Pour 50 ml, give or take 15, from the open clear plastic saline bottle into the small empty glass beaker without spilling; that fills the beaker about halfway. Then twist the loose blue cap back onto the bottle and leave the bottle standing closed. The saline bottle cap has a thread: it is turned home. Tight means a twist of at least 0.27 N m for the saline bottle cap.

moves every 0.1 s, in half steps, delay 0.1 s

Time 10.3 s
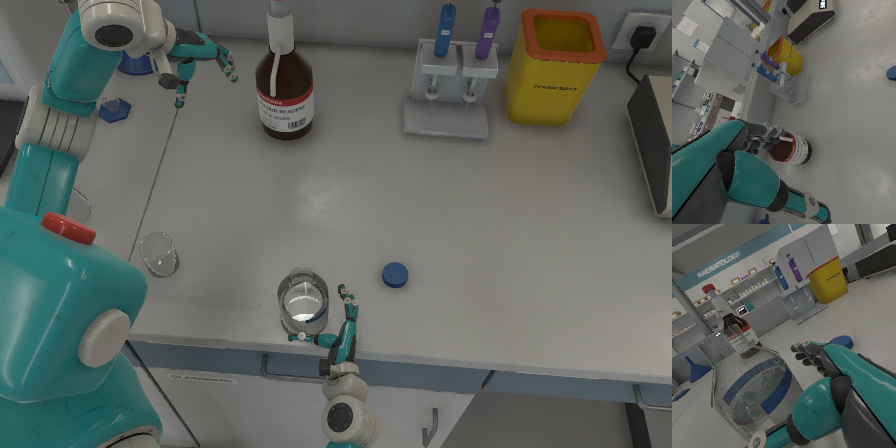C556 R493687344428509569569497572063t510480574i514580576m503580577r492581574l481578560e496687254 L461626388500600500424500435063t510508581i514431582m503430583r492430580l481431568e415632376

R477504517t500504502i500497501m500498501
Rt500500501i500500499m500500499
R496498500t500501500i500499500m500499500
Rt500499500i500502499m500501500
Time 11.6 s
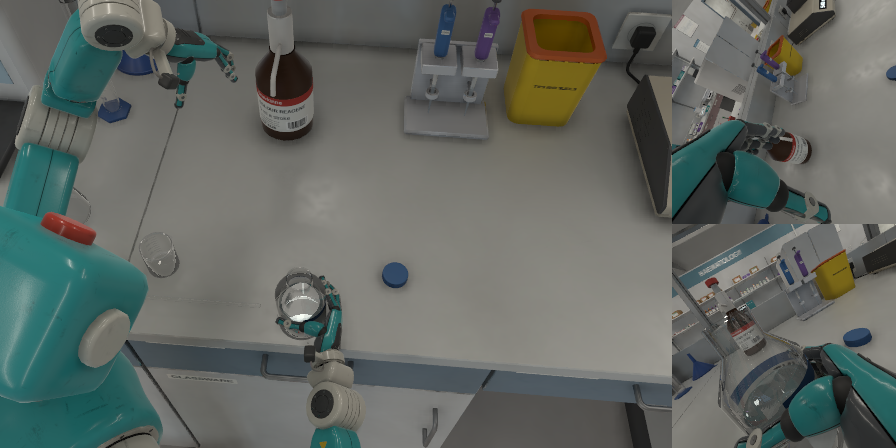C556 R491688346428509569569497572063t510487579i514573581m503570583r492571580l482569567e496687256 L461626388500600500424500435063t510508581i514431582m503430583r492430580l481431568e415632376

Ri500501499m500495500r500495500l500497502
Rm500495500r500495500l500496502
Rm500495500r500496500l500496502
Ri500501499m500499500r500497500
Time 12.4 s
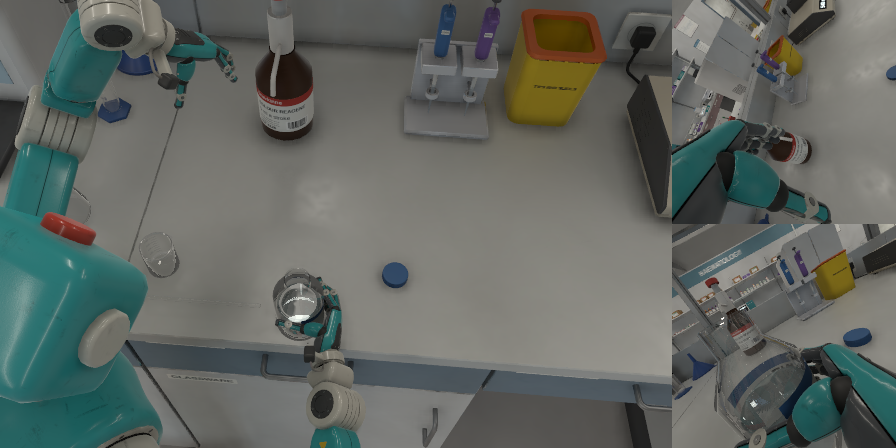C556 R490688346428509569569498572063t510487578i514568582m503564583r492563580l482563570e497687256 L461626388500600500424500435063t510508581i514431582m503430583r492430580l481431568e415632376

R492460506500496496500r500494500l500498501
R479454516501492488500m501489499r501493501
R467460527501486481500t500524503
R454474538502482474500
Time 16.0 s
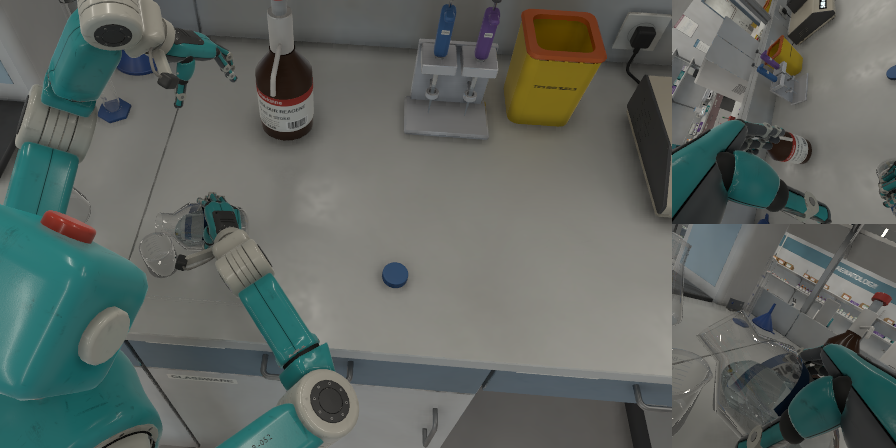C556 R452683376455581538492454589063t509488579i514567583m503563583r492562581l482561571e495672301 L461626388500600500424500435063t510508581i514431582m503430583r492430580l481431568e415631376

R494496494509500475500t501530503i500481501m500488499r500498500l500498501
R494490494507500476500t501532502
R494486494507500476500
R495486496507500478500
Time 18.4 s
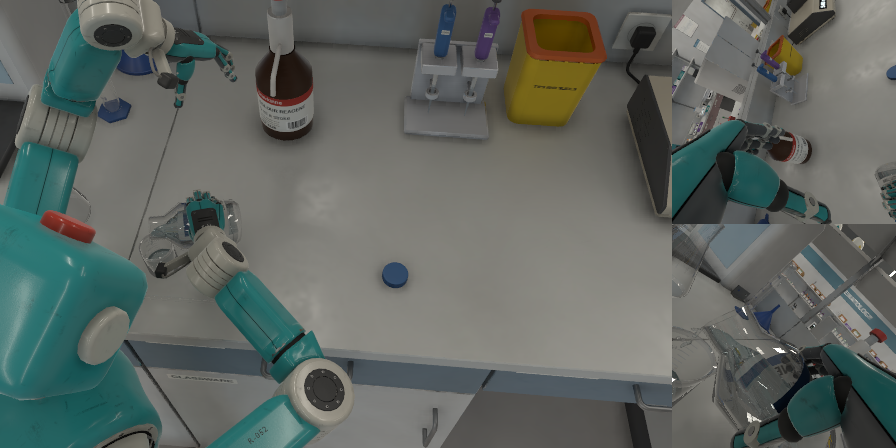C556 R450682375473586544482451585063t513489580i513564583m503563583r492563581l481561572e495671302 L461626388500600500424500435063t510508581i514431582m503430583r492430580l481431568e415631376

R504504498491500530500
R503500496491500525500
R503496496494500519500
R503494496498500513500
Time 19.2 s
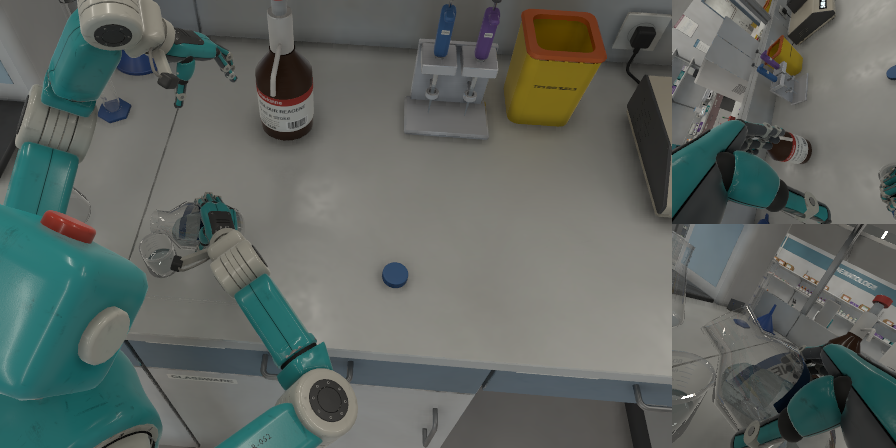C556 R451683376453580537494455589063t513489580i513564583m503563583r492563581l481561572e495672301 L461626388500600500424500435063t510508581i514431582m503430583r492430580l481431568e415631376

hold
hold
hold
R505500497504496491500
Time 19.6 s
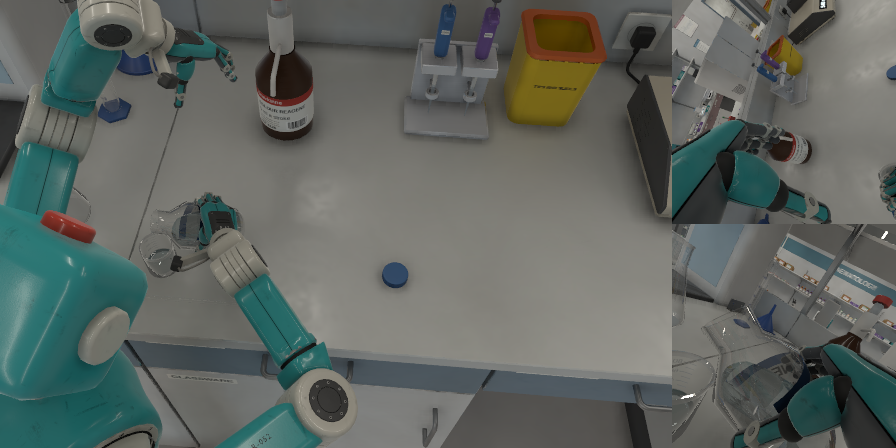C556 R451683376453580537494455589063t513489580i513564583m503563583r492563581l481561572e495672301 L461626388500600500424500435063t510508581i514431582m503430583r492430580l481431568e415631376

R510502497507494483500
R505502497508496477500
R498502496509498475500
R493498495507500476500
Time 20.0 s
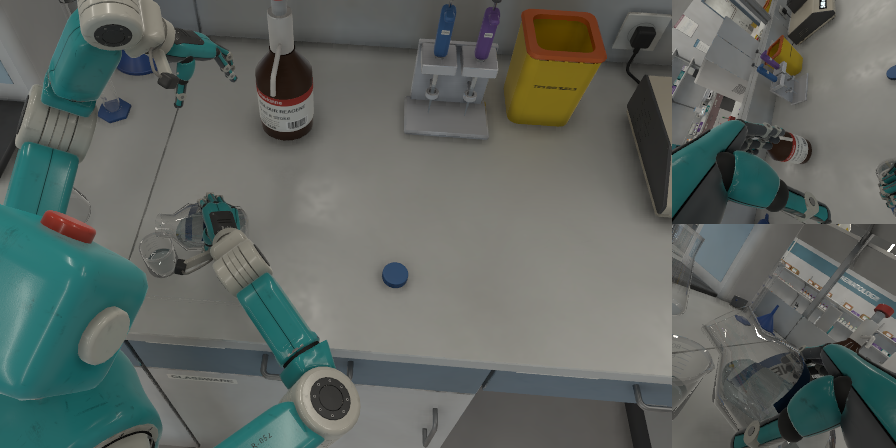C556 R453684376462583540485452586063t513489580i513564583m503563583r492563581l481560572e496671301 L461626388500600500424500435063t510508581i514431582m503430583r492430580l481431568e415631376

R492490493507500476500
R494486494507500476500
R496484493508500477500
R497484495508500480500
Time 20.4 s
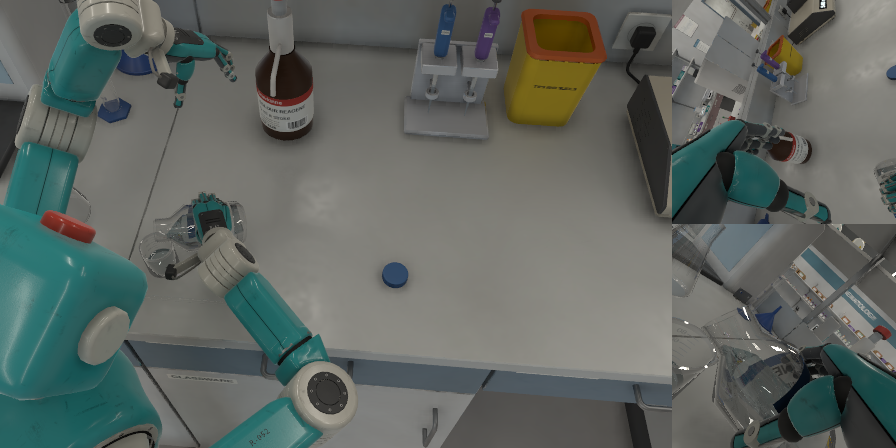C556 R452682376478587545476451584063t513489580i513564583m503563583r492563581l481560572e495669302 L461626388500600500424500435063t510508581i514431582m503430583r492430580l481431568e415631376

R495486496505500484500
R495490496503500489500e497498504
R497492495502500492500
hold
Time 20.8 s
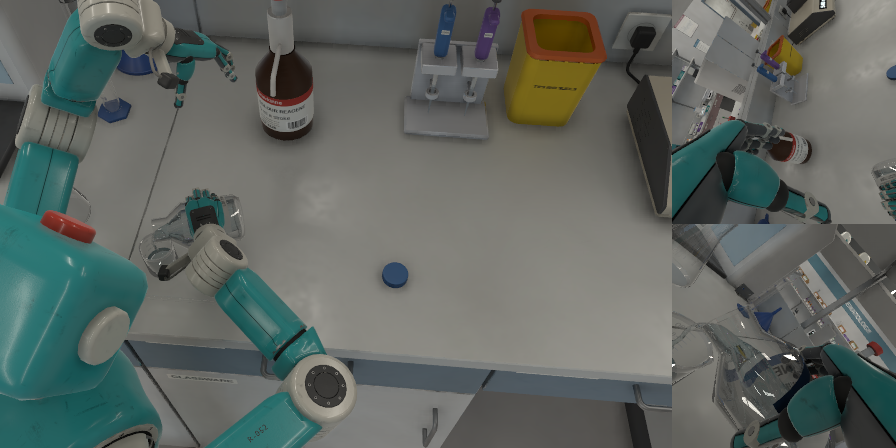C556 R451680376487587548471451582063t513489580i513564583m503563583r492563581l481560572e495668303 L461626388500600500424500435063t510508581i514431582m503430583r492430580l481431568e415631376

hold
hold
R498498496
R495498496
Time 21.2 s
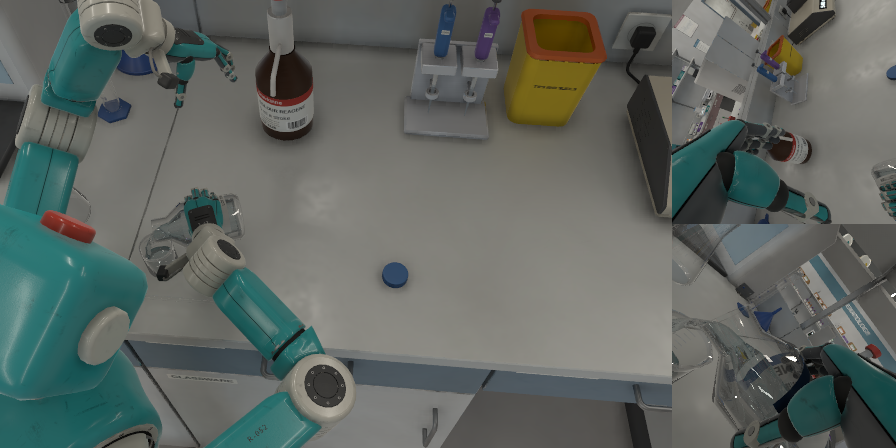C556 R451680376488587548470451582063t513489580i513564583m503563583r492563581l481560572e495668303 L461626388500600500424500435063t510508581i514431582m503430583r492430580l481431568e415631376

hold
R497498495
R497498495
R498502496498500508500
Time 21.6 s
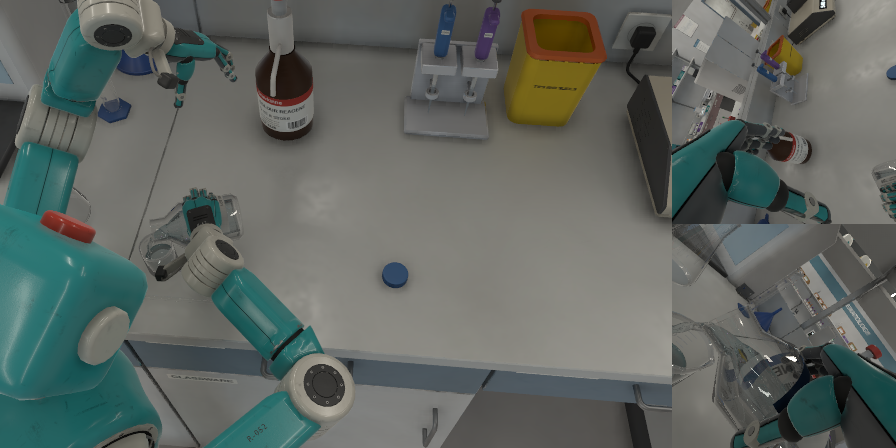C556 R451680375488587548470451582063t513489580i513564583m503563583r492563581l481560572e495668304 L461626388500600500424500435063t510508581i514431582m503430583r492430580l481431568e415631376

R500508496496500518500
R503514496493500524500
R503516496491500530500
R504510498491500530500
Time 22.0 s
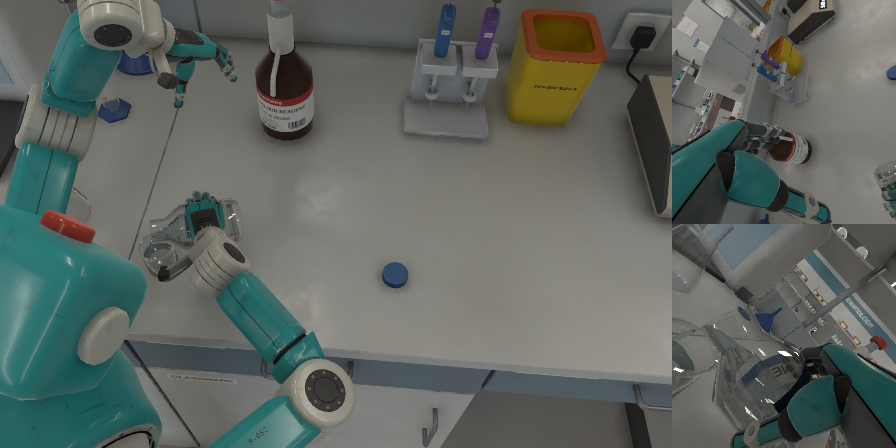C556 R451682375476586544477451584063t513489580i513564583m503563583r492563581l481560572e495671302 L461626388500600500424500435063t510508581i514431582m503430583r492430580l481431568e415631376

R505502497491500530500
R505498497493500522500
R503496496497500515500
R501496497498500508500
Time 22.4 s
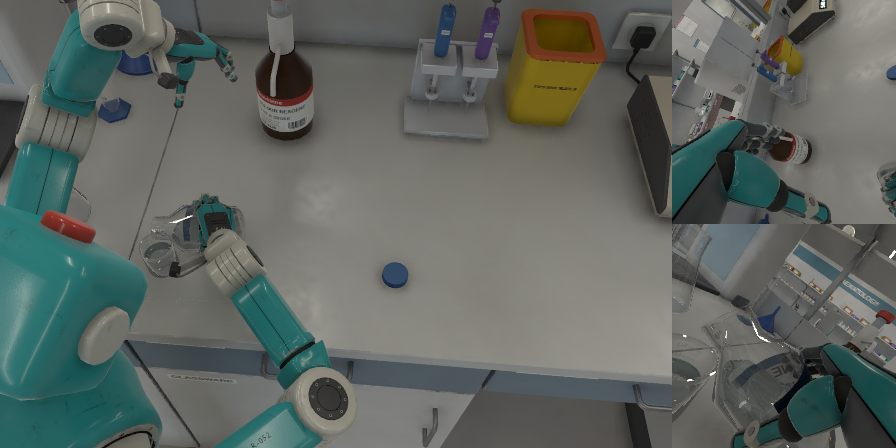C556 R451683376460583539486452587063t513489580i513564583m503563583r492563581l481560572e495672301 L461626388500600500424500435063t510508581i514431582m503430583r492430580l481431568e415631376

hold
hold
hold
hold
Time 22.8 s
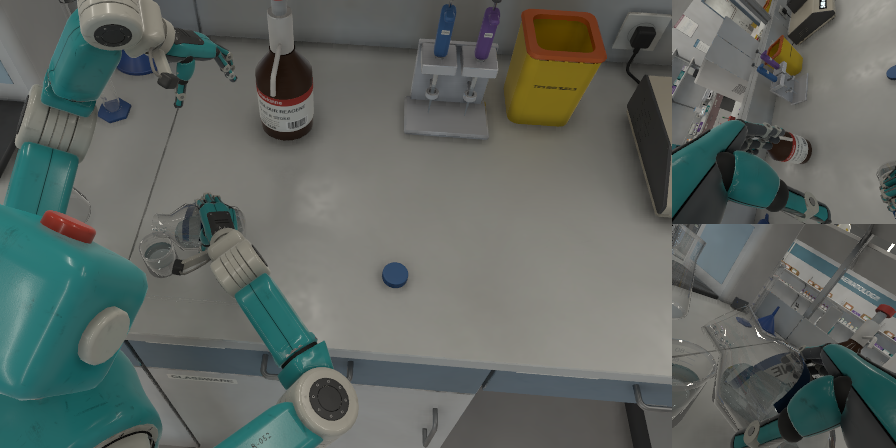C556 R451683376457582538488453587063t513489580i513564583m503563583r492563581l481560572e496672301 L461626388500600500424500435063t510508581i514431582m503430583r492430580l481431568e415631376

hold
hold
R508490498497500511500 L517514489500502500500
R516484501493500522500 L535530484500506500500e505506502
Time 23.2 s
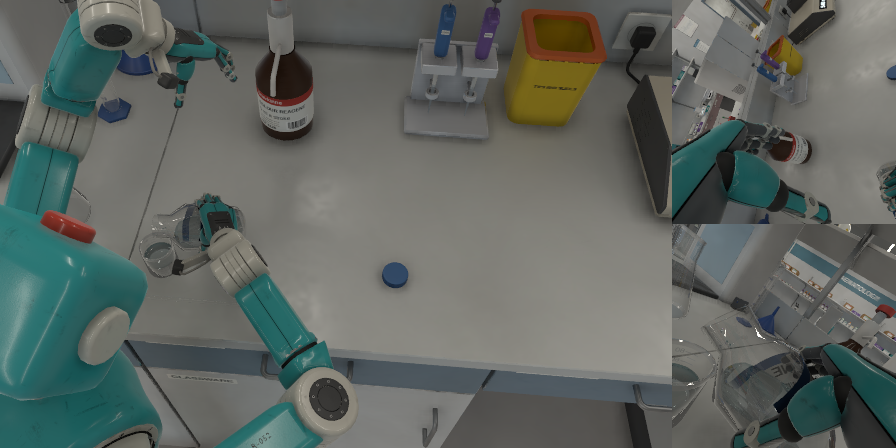C556 R451683376456581538488453587063t513489580i513564583m503563583r492563581l481560572e496671301 L462626388500600500424500436063t510508581i514431582m503430583r492430580l481431568e415632377

R524480503493500529500 L548540479500508500500e505506502
R528478501491502534500 L553546476500510500500e514510501
R533482494493508533500 L558550476500510500500e528520501
R536490483494512532500 L559548475502510499500
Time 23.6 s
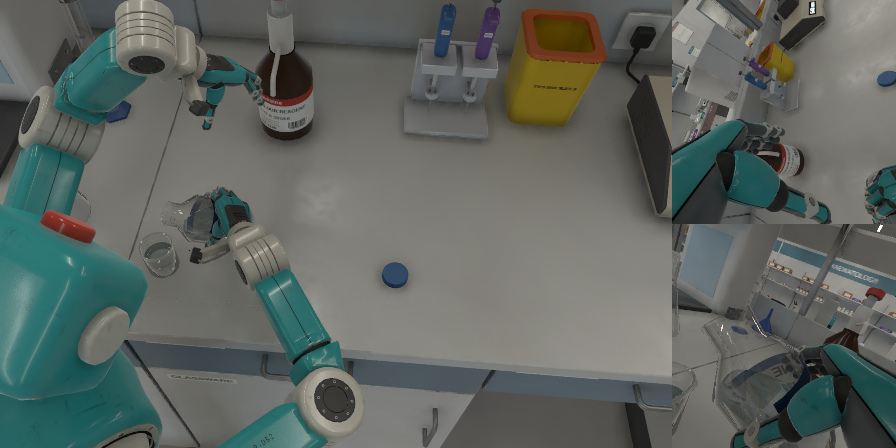C556 R457679377439572534500457590063t513489580i513564583m503563583r491563581l481560572e498669299 L472635384499600500420499441063t510508581i514431582m503430583r492430580l481431568e418634377

R540496472499518532500 L558548474502510499500
R541502467501522531500 L557548475500510500500
R542504464502522529500 L556550477499510498500
R541504462502524529500 L556550477499510498500
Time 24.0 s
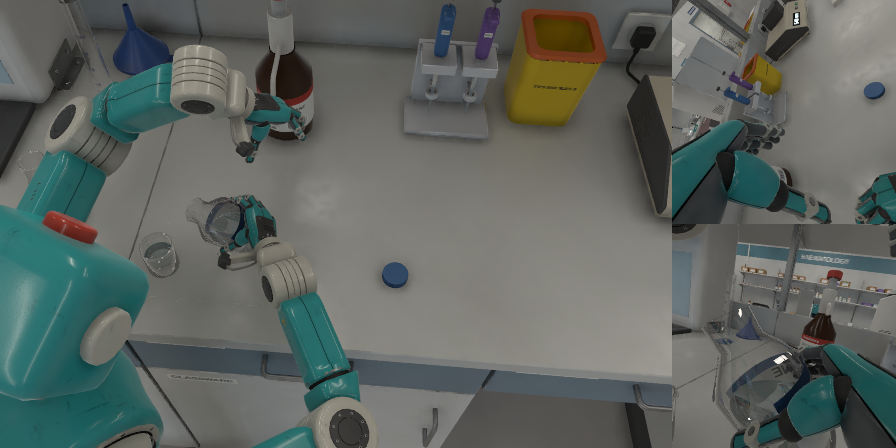C556 R465679373430558541519460590063t513489580i513564583m503563583r491563581l481560572e501673291 L484645380500600500416500446063t510508581i514431582m503430583r492430580l481431568e424638376

R539504463500524530500 L558548476500510500500
R539506463500524530500 L558548476500510500500
R541504462502524530500 L556550477502510499500
R540504465502524530500 L556550477502508499500
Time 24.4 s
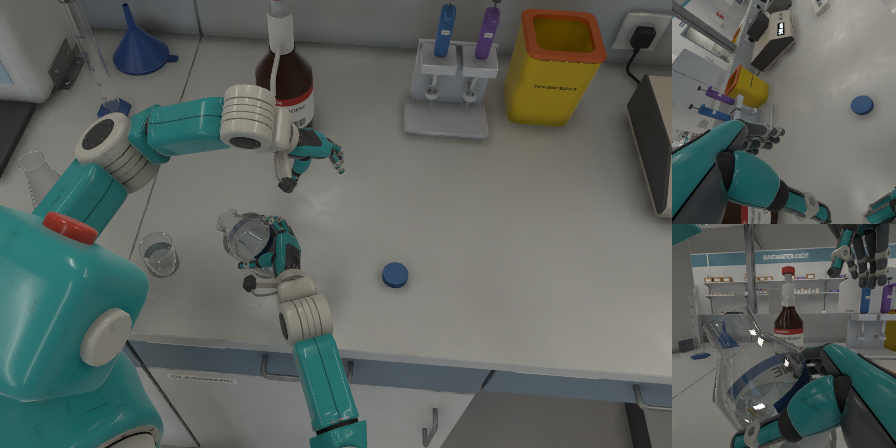C556 R475680366427542554543466584063t513489580i513564583m503563583r491563581l481561572e502681280 L497656375500600500412500453063t510508581i514431582m503430583r492430580l481431568e432643374

R539504466500524530500 L556548477500508500500
R539504466500524530500 L556548477500510500500
R539506466502524529500 L556550477499510498500
R537508467502522526500 L554550478499510498500
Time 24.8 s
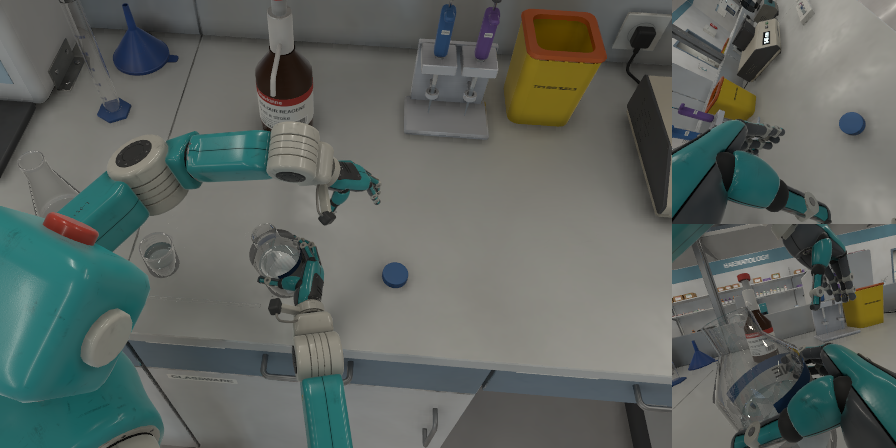C556 R485681358432523569566480572063t513489580i513564583m503563583r491563581l481561572e496689267 L511668370500600500409500460063t510508581i514431582m503430583r492430580l481431568e444649367

R529512473501518522500 L552550479502510499500
R518518483499512516500 L549552481500508500500
R509524491500508509500 L539556484500508500500
R503526496t500535502m500485498 L529558487
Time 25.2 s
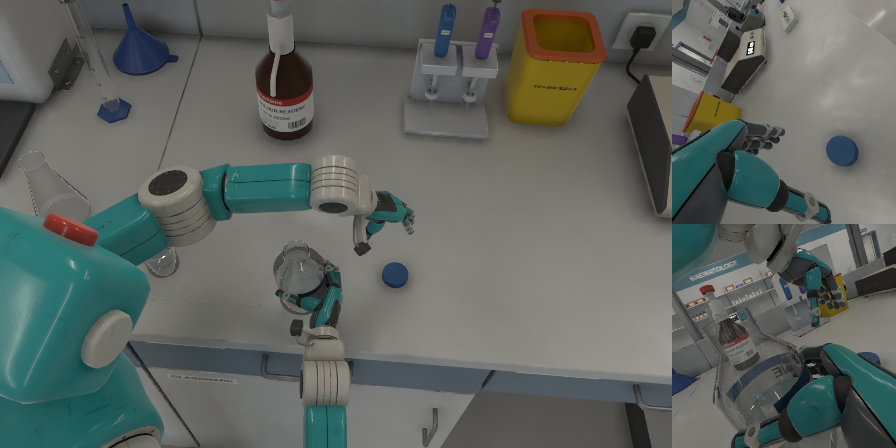C556 R492684353438513577577490563063t512489580i513564583m503563583r491563581l481561571e493692262 L523680366499600500406499466063t510508581i514431582m503430583r492430580l481431568e454652356

R497520499 L516548492501502497500
R496512500 L502534495501502497500
R496504500 L495516498
L492504498500500500500
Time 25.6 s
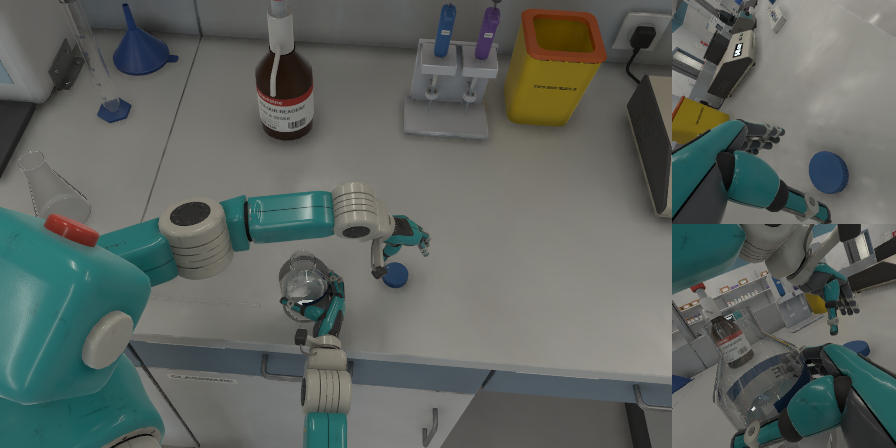C556 R492688353439512578578490562063t514489580i513564583m502563583r491563581l481561572e493692262 L528689365500600500405500468063t510508581i514431582m503430583r492430580l481431568e457655350

hold
hold
hold
hold
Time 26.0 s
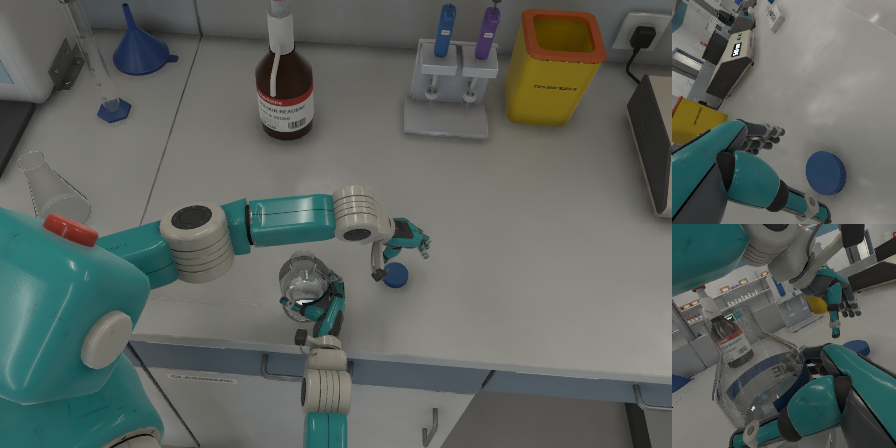C556 R492688353439512578577490562063t514489580i513564583m502563583r492563581l481560572e493692262 L528690365500600500405500468063t510508581i514431582m503430583r492430580l481431568e457655349

hold
Rt497535502i500481500r500497500 Lr500505501l500501501
Li501500500m501500500r500525498l501513504
Li502500500r501541480l504534499
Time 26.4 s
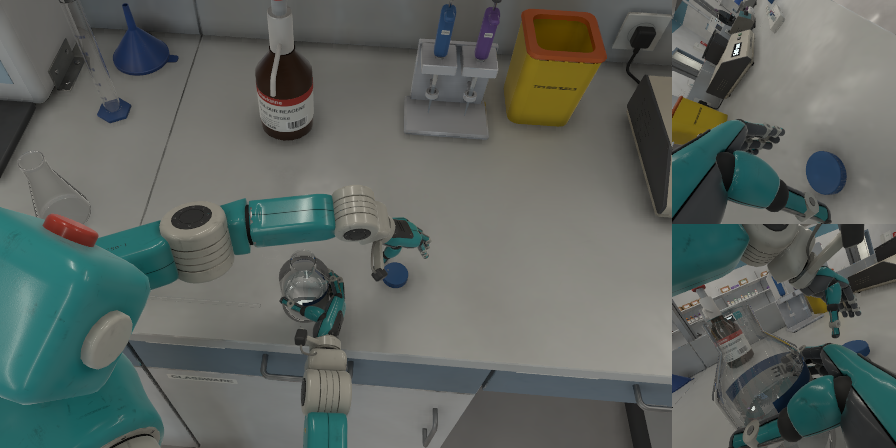C556 R492688353439512578577490562063t514489580i513564583m502563583r492562581l481560572e493692262 L528690365500600500405500468063t510508581i514431582m503430583r492433581l481432568e457655349

Lm501500500r502536467l505541481
Lr501518470l503528469
Lr501504483l501510475
Ll500500487
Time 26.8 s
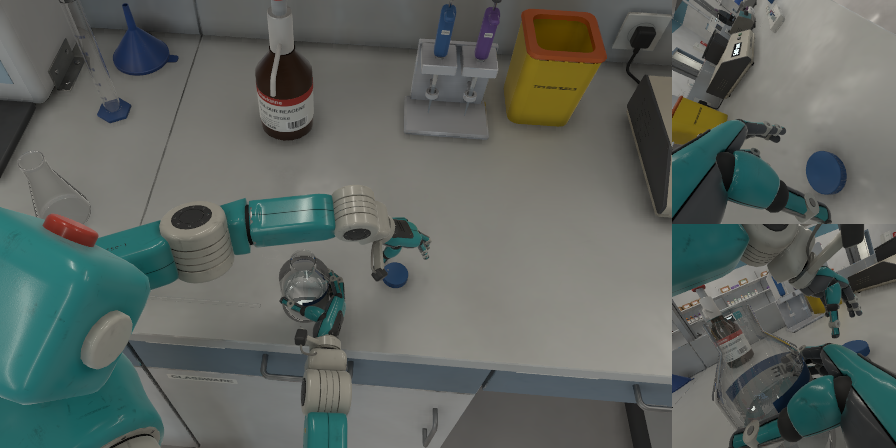C556 R492688353439512578577490562063t514489580i513564583m502563583r492562581l481560572e493692262 L528690365500600500405500468063t510508581i516431582m504430583r493474549l486475547e457655349

Rt496535502m501485498 Lr500500496l501500497
L490508498t500494501i500506501m500505500l500499498
L487524498
L487536498m500505500
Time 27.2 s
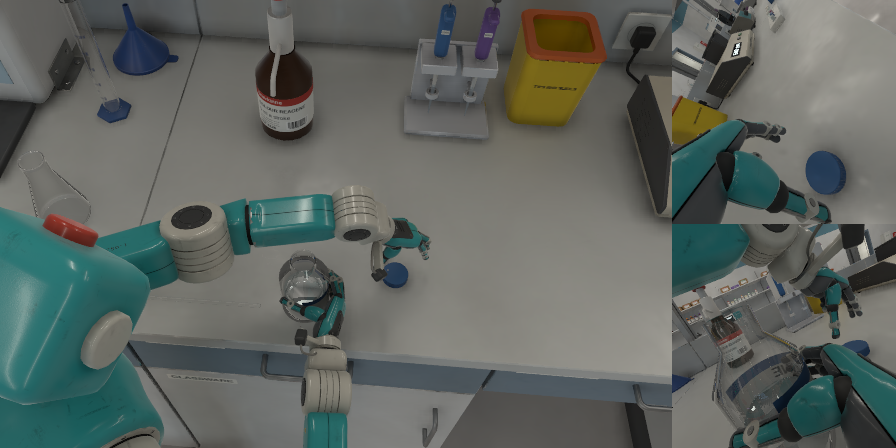C556 R493688353439512578577490563063t514489580i514564583m503563583r492562581l481560572e493692262 L528691365500600500405500468061t510505582i516434583m504433583r493474544l486474540e457656350

L487542498t500494501i500502500
L490536498t500482500i499508501m500508500r500500498l500500499
L490524498498500501500t500495500i500502500m500503500r500500499
L492512498t500505499i500498499m500499500r500499500l501500500
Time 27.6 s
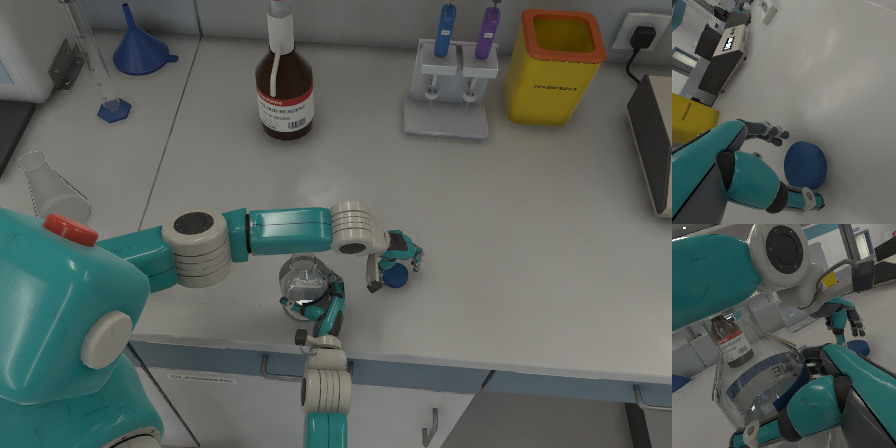C556 R492688353439512578577491563063t514489580i514564583m503563583r492562581l482560572e493692262 L527699365500600500405500468048t510496583i516439583m504438583r493474543l486474539e457660350

Rt495535502 Lr500500501
R496500500 L493504495
Li500499500
hold
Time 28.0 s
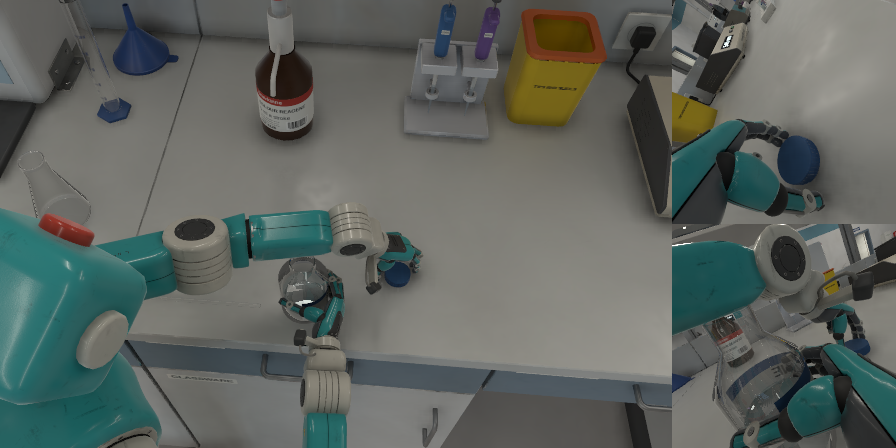C556 R492688353439513578577491563063t513489580i513564583m503563583r492562581l481561572e494691262 L527700365500600500405500468054t510500582i516437582m504437583r493474544l486474539e458660348

R497498499 L495500498500500500500
hold
L495500498
hold
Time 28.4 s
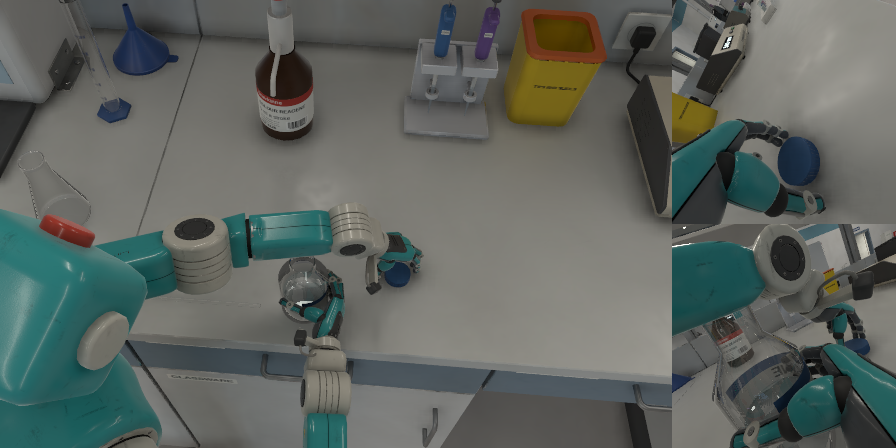C556 R492688352438513578577491563063t513489580i513564583m503563583r492562581l481561572e494691262 L527700365500600500405500468055t510501582i516437583m504437583r493474544l486474539e457660348

hold
L495496498
L495490498
L495482498
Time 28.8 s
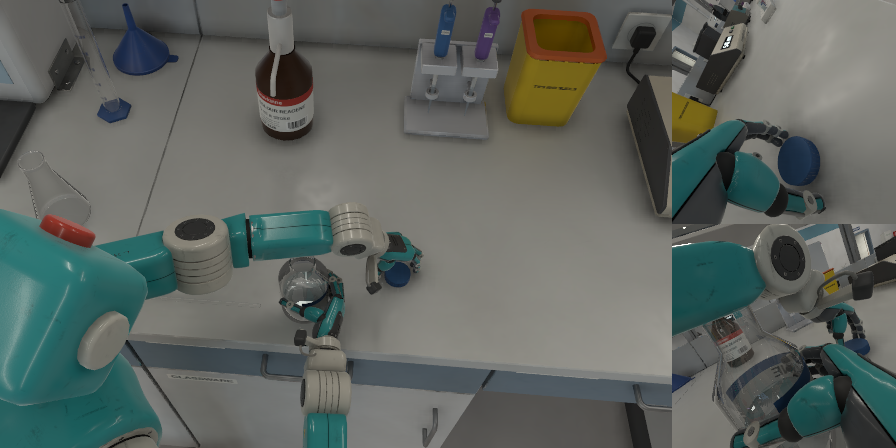C556 R492688353438513578577491563063t513489580i513564583m503563583r492562581l482560572e493692262 L527700365500600500405500468055t510501582i516437583m504437583r493474544l486474539e457659348

L492480498
hold
hold
hold
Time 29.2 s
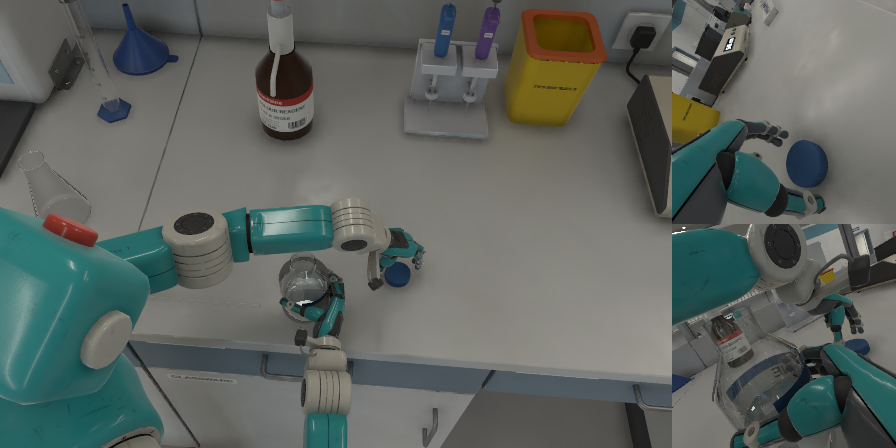C556 R492688353439512578577491563063t513489580i513564583m503563583r492562581l482560572e493692261 L527697365500600500405500468055t510501582i516437583m504437583r493474544l486474539e457659349

hold
R496498493 L492492498
R498496483 L492486498
R497494465
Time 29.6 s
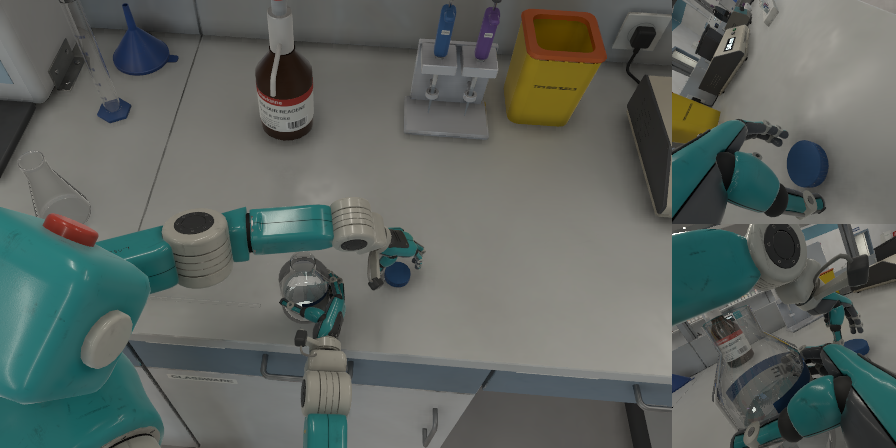C556 R493688352439512578577491563063t513489580i513564583m503563583r491562581l481560572e493691260 L527696365500600500405500468055t510501582i516437583m504437583r493474544l486474539e457658350

R498492449
R498492445 L490504494
R497492447t500535503r501496500 L490510494
R496492462 L489518497
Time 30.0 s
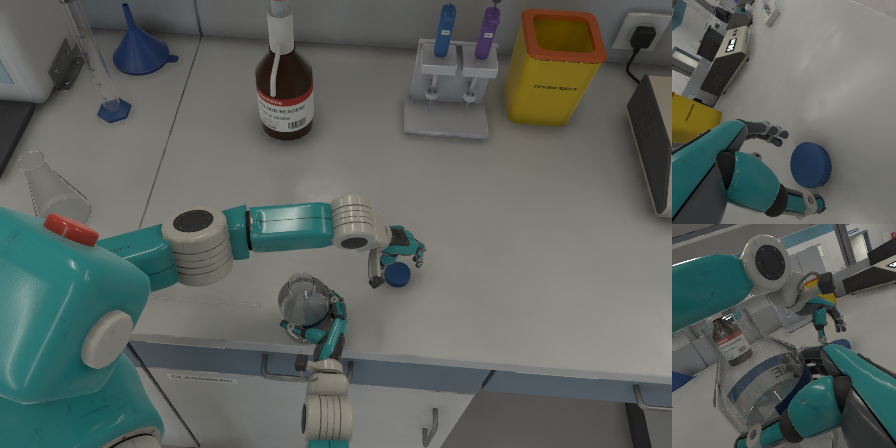C556 R493687341439513578578491562063t510488580i513564583m503563583r491563580l481561571e494686248 L527696365500600500405500468055t510501582i516437583m504437583r493474544l486474539e457659350

R495492478t503535503 L490520498e502502495
R495496491 L491516500
L491510500
hold
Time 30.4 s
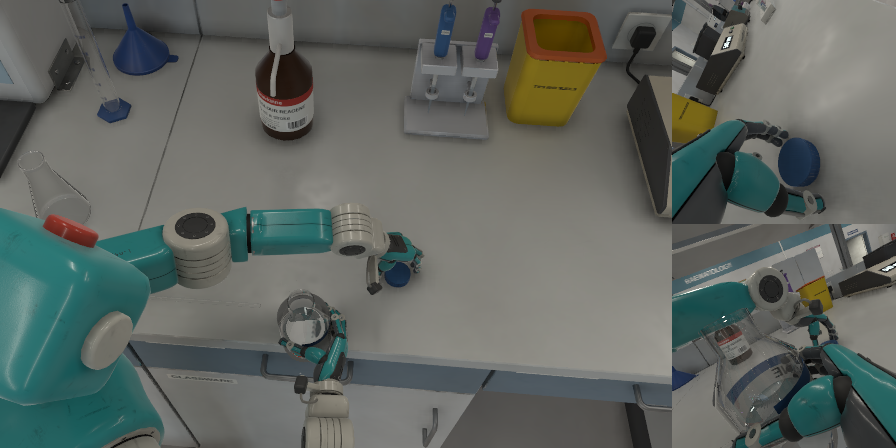C556 R493686337439512578577490562063t512488580i513564583m503563583r492562580l481561571e495684245 L527700365500600500405500468055t510501582i516437583m504437583r493474544l486474539e457659350

R495496498
Rt502536503
R496498500
L492498498
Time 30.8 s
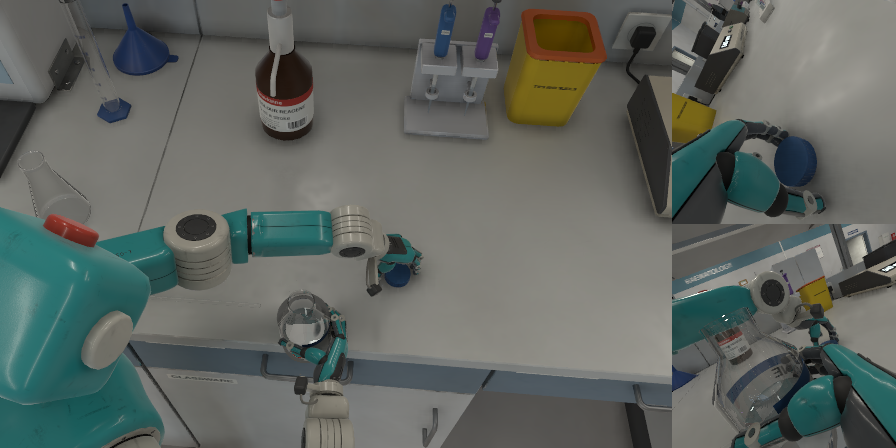C556 R493686336439512578577490563063t513488580i513564583m503563583r492562580l481561572e495684245 L527701365500600500405500468055t510501582i516437583m504437583r493474544l486474539e457660350

hold
hold
hold
hold
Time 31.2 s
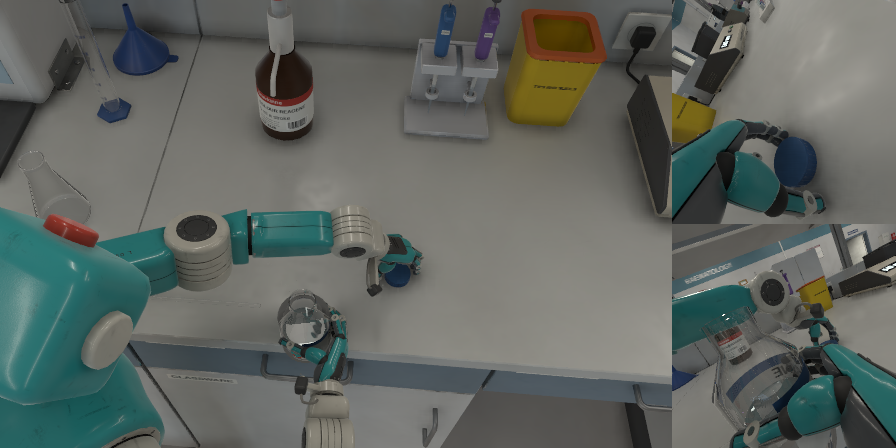C556 R493686337439512578577490563063t513488580i513564583m503563583r492562580l481560572e495684245 L527701365500600500405500468055t510501582i516437583m504437583r493474544l486474539e457660349

hold
R494496501
R493496504
hold
